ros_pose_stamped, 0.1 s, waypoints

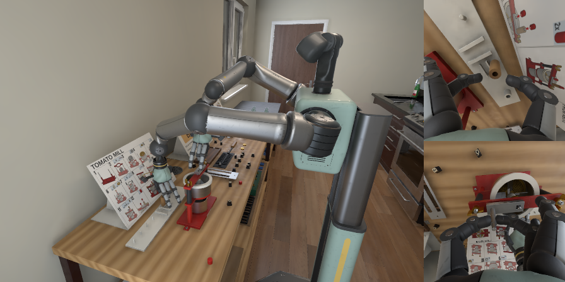R 494 92 231, 2 7 -100, 0 100 7, 4, tips 0 -13 129, 23 77 145, 0 8 130, -23 78 145. L 658 174 64, 0 0 -100, 86 -50 0, 38, tips 0 28 129, 23 -100 131, 0 -27 131, -23 -102 129. Base. Camera 156 950 676, 30 -88 -36, -95 -33 1
right_pose: {position: {x: 0.4945, y: 0.0924, z: 0.2309}, orientation: {x: -0.002, y: 0.999, z: 0.034, w: 0.010}}
right_gripper: {position: 0.0040}
right_thumb: {thumb_x: 0.0000, thumb_y: -0.0133, thumb_z: 0.1288}
right_index: {index_x: 0.0230, index_y: 0.0771, index_z: 0.1447}
right_middle: {middle_x: 0.0000, middle_y: 0.0085, middle_z: 0.1305}
right_ring: {ring_x: -0.0230, ring_y: 0.0777, ring_z: 0.1451}
left_pose: {position: {x: 0.6576, y: 0.1738, z: 0.0639}, orientation: {x: 0.867, y: 0.499, z: 0.001, w: 0.001}}
left_gripper: {position: 0.0379}
left_thumb: {thumb_x: 0.0000, thumb_y: 0.0284, thumb_z: 0.1291}
left_index: {index_x: 0.0230, index_y: -0.1002, index_z: 0.1314}
left_middle: {middle_x: 0.0000, middle_y: -0.0272, middle_z: 0.1309}
left_ring: {ring_x: -0.0230, ring_y: -0.1023, ring_z: 0.1292}
base: {forward: 0.0000, left: 0.0000, turn_left: 0.000}

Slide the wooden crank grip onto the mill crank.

right_pose: {position: {x: 0.4945, y: 0.0924, z: 0.2249}, orientation: {x: -0.002, y: 0.999, z: 0.034, w: 0.010}}
right_gripper: {position: 0.0000}
right_thumb: {thumb_x: 0.0000, thumb_y: -0.0003, thumb_z: 0.1215}
right_index: {index_x: 0.0230, index_y: 0.0772, index_z: 0.1447}
right_middle: {middle_x: 0.0000, middle_y: -0.0145, middle_z: 0.1115}
right_ring: {ring_x: -0.0230, ring_y: 0.0773, ring_z: 0.1452}
left_pose: {position: {x: 0.6557, y: 0.1731, z: 0.0419}, orientation: {x: 0.867, y: 0.499, z: 0.001, w: 0.001}}
left_gripper: {position: 0.0381}
left_thumb: {thumb_x: 0.0000, thumb_y: 0.0283, thumb_z: 0.1291}
left_index: {index_x: 0.0230, index_y: -0.1035, index_z: 0.1282}
left_middle: {middle_x: 0.0000, middle_y: -0.0273, middle_z: 0.1308}
left_ring: {ring_x: -0.0230, ring_y: -0.1024, ring_z: 0.1291}
base: {forward: 0.0002, left: 0.0002, turn_left: 0.000}
